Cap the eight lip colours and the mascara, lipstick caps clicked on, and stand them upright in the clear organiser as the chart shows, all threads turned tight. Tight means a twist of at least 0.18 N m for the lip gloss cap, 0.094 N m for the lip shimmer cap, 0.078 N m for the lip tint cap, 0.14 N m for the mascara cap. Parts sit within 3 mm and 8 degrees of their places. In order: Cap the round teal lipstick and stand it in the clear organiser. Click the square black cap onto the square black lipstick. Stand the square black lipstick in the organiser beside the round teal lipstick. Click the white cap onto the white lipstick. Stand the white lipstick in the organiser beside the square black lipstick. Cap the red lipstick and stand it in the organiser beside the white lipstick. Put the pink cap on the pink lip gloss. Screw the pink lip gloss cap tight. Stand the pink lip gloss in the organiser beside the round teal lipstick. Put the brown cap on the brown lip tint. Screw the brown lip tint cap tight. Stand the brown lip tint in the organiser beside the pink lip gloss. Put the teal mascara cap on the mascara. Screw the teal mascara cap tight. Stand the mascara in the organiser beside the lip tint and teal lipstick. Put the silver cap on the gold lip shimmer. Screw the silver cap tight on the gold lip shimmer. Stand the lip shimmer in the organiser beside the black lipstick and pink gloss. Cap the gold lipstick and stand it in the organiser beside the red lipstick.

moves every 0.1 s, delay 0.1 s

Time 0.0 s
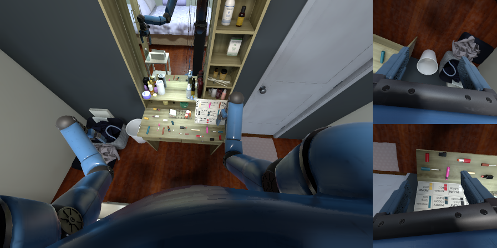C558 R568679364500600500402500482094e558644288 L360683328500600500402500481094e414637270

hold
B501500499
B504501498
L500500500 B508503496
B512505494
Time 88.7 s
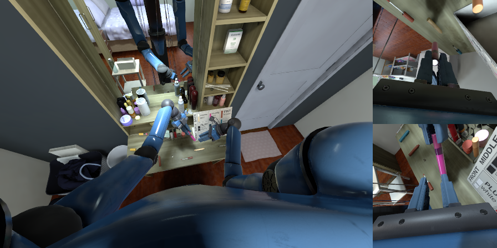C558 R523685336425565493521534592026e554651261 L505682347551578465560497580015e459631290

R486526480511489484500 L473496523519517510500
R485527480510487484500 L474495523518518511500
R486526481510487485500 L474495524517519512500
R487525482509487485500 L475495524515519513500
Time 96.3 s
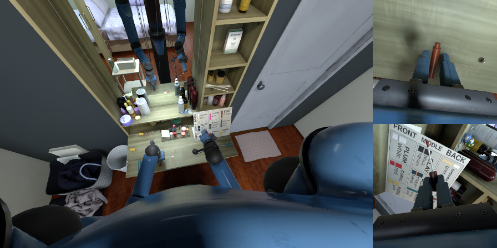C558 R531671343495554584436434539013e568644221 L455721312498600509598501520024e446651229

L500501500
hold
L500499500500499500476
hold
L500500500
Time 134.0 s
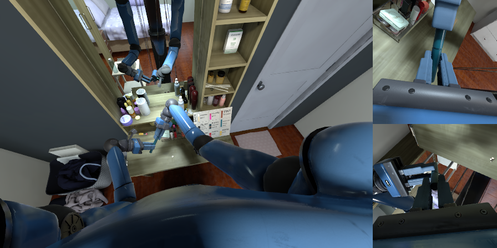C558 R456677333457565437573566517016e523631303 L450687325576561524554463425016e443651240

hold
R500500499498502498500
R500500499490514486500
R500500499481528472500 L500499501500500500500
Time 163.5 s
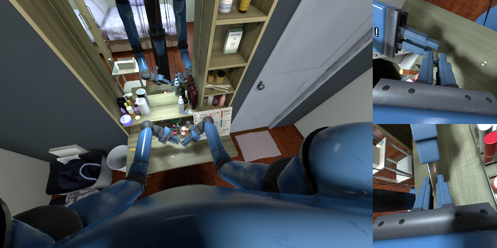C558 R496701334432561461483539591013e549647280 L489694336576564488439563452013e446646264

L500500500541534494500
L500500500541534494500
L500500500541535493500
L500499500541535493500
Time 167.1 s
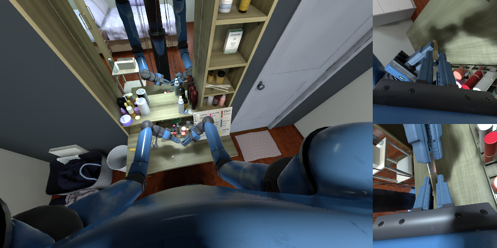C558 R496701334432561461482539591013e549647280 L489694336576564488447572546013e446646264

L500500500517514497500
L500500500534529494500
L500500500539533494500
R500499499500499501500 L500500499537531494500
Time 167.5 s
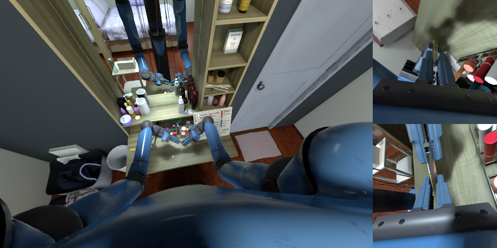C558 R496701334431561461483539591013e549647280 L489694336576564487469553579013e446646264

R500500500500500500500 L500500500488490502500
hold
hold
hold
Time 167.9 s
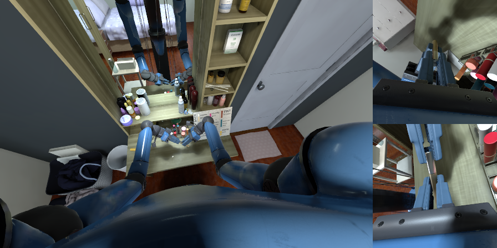C558 R496701334431561461483539591013e549647281 L489694336576564487466555576012e446646264

hold
L500499500517514497500
L500499499533528494500
L500499499535530494500
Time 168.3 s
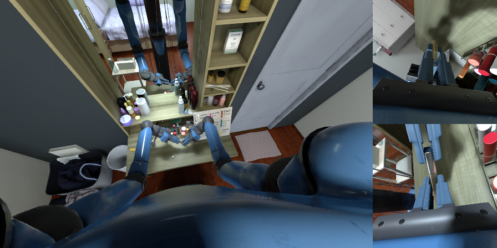C558 R496701334431561461483538591013e549647280 L489694336576564487480541589012e446646264

L500499500531526495500
L500499500522519496500
R500500500499499500511 L500500499513511498500
L500500499507505499500
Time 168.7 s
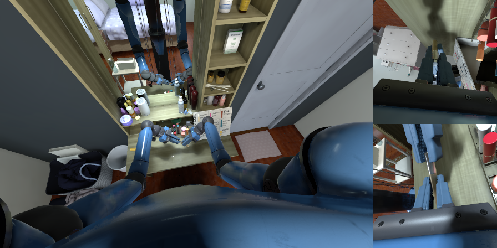C558 R496701334431562461483538591013e549647280 L489694336576564487514504599013e446646265

hold
hold
R500499500
hold
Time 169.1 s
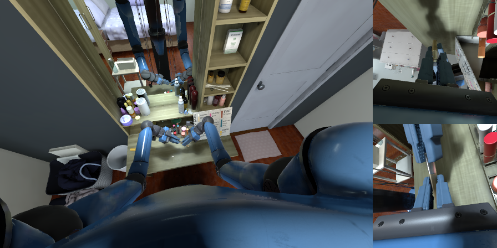C558 R496701334432562461483538591018e549647280 L489694336576564488516500599013e446646264

hold
hold
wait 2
R507494503
R514488507501500500500
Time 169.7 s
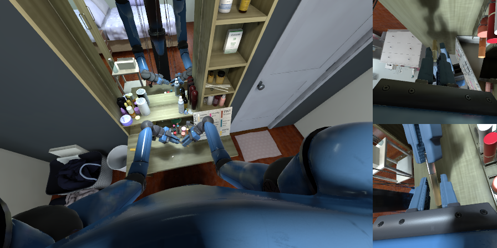C558 R497701334432561460482539591024e549647281 L489694336576564488516500599013e446646264

R517485509506497500500
R518485509512493500506
R514489506519488500500
R510494503524483499500 L500499501
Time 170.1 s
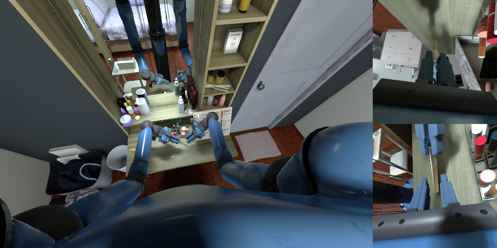C558 R504695338434566464476526593024e550647280 L489694336576564488516500599013e446646264

R507497502525481498500 L498496503499500502500
R507497502524480498500 L497493505499499505500
R507496502524479498500 L496490509499498507500
R507497502523479497500 L495487512499497509500
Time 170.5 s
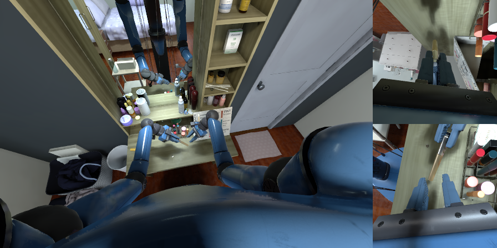C558 R508693340445580475449492585030e550649276 L488692338573567488515502599013e447646265

R507496502522478496500 L493484515499497512500
R507496502522477495500 L491481517498496514500
R507496502521477494500 L490480521498495516500
R507496502520477493500 L489479523499494517500
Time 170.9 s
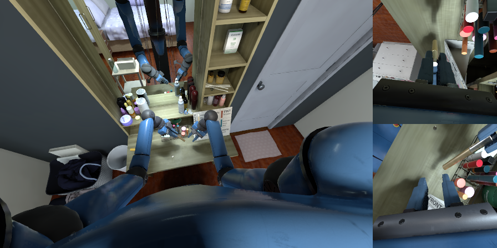C558 R511691341458590488422471556030e550650271 L485685345559580490508506599013e448644270

R507496502519476492500 L488480524499493518500
R508495502518475491500 L487483524499493519500
R508495502517475490500 L488486524500493519500
R507495503516474490500 L488489524501493518500
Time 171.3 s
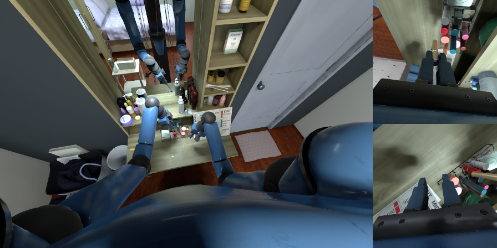C558 R514689342472596502405472514030e550651266 L479677356535593494496508600013e451638280

R507496502514474489500 L488494523501493518500
R508495502513475487500 L488500522502493517500
R508494502513475486500 L489509519502494515500
R507494502512475486500 L492516515502495512500
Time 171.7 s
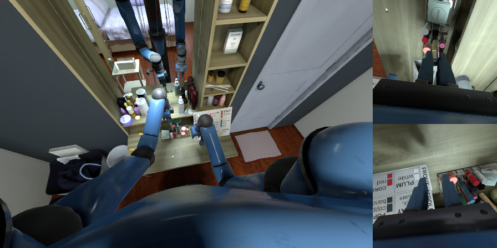C558 R518687343487598515405492471030e550651262 L474675366510599498483504599013e455632289

R506495502510477487500 L495518509502497507500
R506496502507480488500 L498518504501499503500
R504497501505486491500 L499515501
R502497501504491494500 L500510500
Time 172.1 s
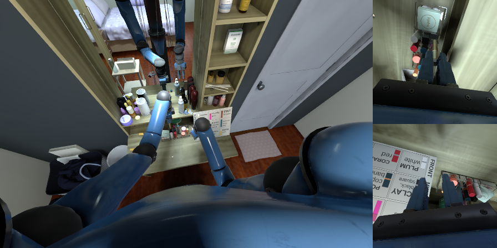C558 R521685344499597526420515442030e551651258 L472683370500600499479501598013e458630291

R501498500502495496500 L500505500
hold
R500500500500500500500
hold
L500501499
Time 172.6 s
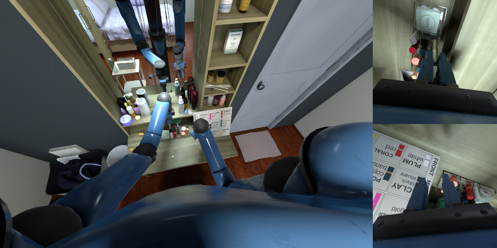C558 R521685344502596529425520438030e551651257 L472685370500600499479501598013e457630291

L500506499
L501512499
L501516499
L500518500
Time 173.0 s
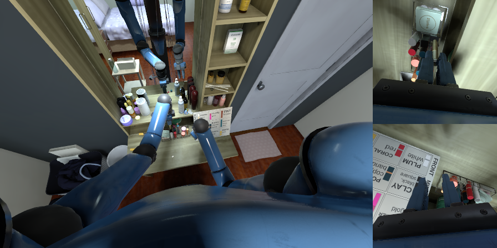C558 R521685344502596529424520438030e551651257 L472689370501600499479501598013e458630291

L500517500
L500515500
L500511500
L500507500
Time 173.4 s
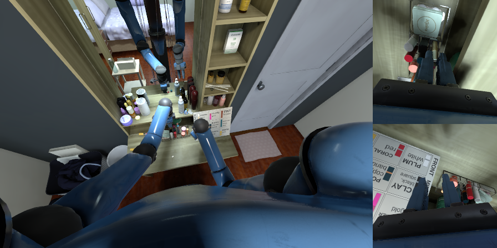C558 R521685344502596529424520438030e551651257 L472697369501600499479501598013e458629291

L500503499
L500501500501499501510
L500500500500499501509
L500500500500500500500
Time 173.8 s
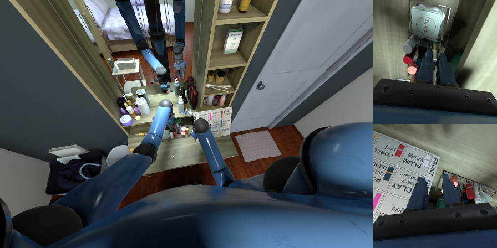C558 R521685344502596529424520438030e551651257 L472698370500600500479500598013e458630292

L500500500
hold
hold
hold
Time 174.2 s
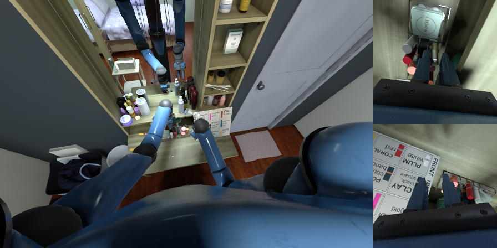C558 R521685344502596528424520438030e551651257 L472698369500600500479500598022e458630291

hold
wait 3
L500490500
L498481498500500501518
L489479492501502506500
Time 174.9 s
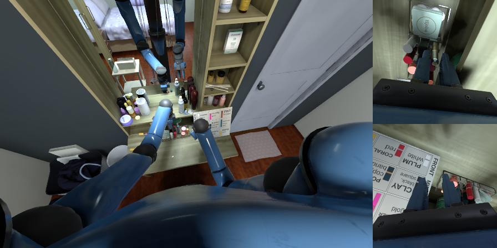C558 R521685344502596528424520438030e551651257 L472696369500600500479500598022e458630291

L477481485502505512500
L462491476503508520500
L450501468504510526500
L445505465503510529500
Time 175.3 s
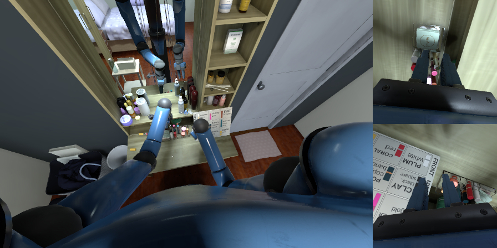C558 R521685344502596528424520438030e551651257 L462689363482598504486494599033e457636282

L444505465502510531500
L445505465501510532500
L446504467500509531500
L451502480500507527500
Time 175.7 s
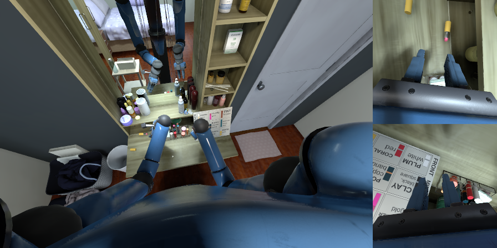C558 R521685344502596528424520438030e551651257 L438691348442581513506488599040e454646262

L459501494499505522500
L473501507499503514500
L487501514500502507500
L495500511
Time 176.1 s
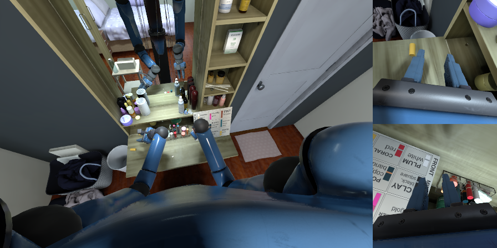C558 R521685344502596529424520438030e551651257 L421692344421559518517493598040e452649256

hold
hold
hold
hold
